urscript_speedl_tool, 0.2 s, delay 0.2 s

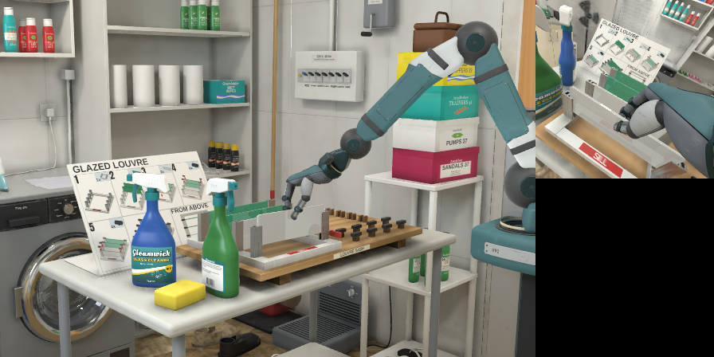R 62 366 1635, -29 93 -23, -74 -7 66, 0, tips 15 38 124, 21 54 125, 4 53 126. Base. Camera 520, 0 17 99, 100 -1 0

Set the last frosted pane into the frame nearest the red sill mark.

speedl(in_tool([-0.006, -0.002, 0.022, 0.00, 0.00, 0.00]), a=5)
rq_move(255)
set_thumb([0.000, 0.000, 0.000])
set_index([0.000, 0.000, 0.000])
set_middle([0.000, 0.000, 0.000])
set_base([0.000, 0.000, 0.00])
